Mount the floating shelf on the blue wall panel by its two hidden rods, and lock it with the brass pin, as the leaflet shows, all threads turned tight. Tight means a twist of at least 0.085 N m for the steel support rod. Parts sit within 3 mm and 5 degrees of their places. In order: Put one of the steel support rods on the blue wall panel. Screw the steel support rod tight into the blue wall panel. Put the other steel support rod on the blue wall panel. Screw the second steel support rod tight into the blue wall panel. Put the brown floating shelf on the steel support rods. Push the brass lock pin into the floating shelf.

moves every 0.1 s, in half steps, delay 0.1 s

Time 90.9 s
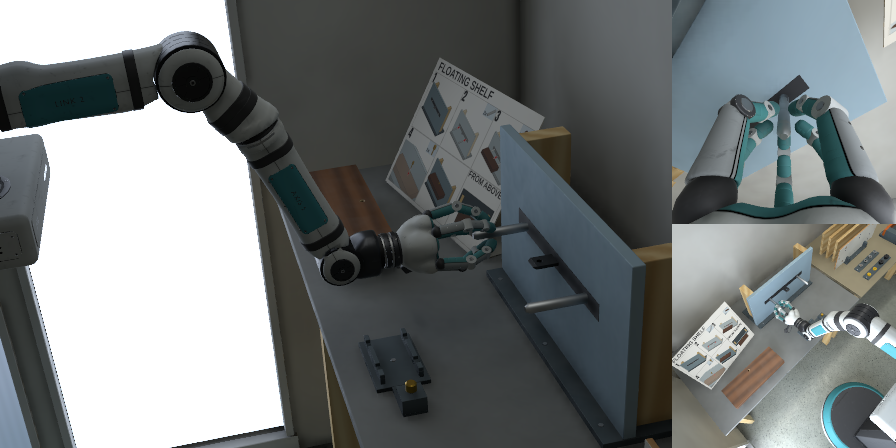C528 R542707628598500519498401512030t500478647i522493646m513518646r487519647l479493646e433618604

R499498497398500479500
R499498497398500479500
R497498497397500481500
R497496497397500481500
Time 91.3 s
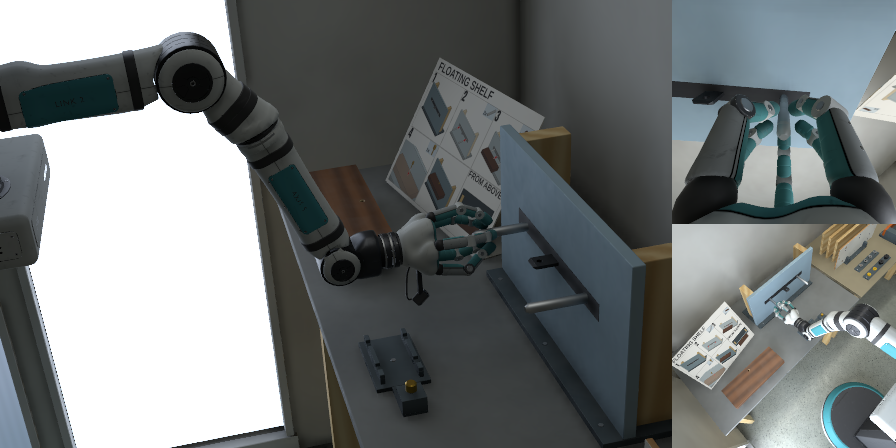C528 R542707628598500519485439578030t500478647i522493646m513518646r487519647l479493646e433618604

R499496497397500481500
R499498497396500478500
R499498497396498478500
R499498497397500481500
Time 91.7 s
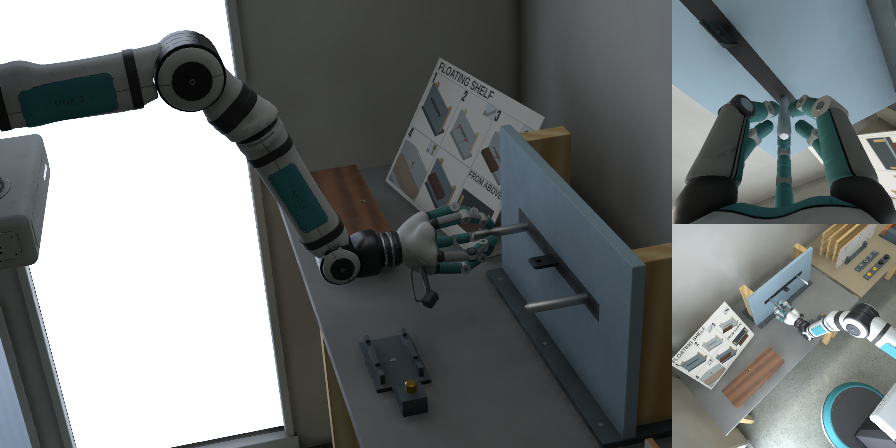C528 R542707628598500519481514597030t500478647i522493646m513518646r487519647l479493646e433618604

R499496497397500481500
R498498499398500479500
R499498497428500484500
R497498497470500495500
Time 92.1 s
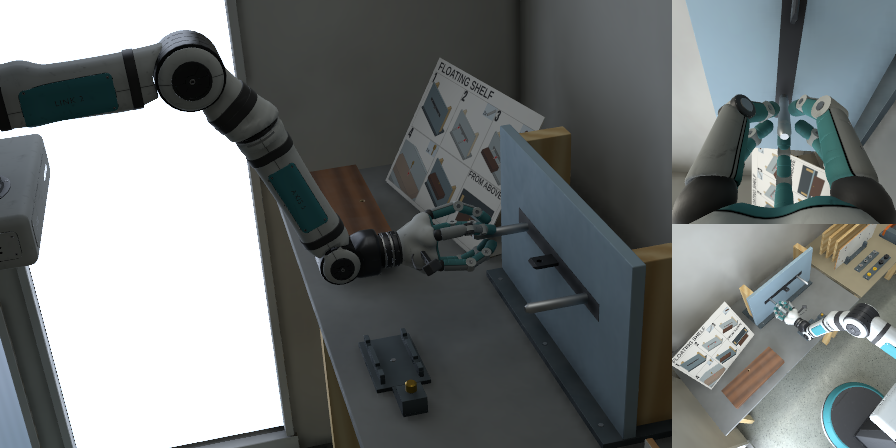C528 R542707628598500519488578561030t500478647i522493646m513518646r487519647l479493646e432618604

hold
R499498497
Rt500501500r500499500
Rt500504500i496501500m498497500r502497500l504501500
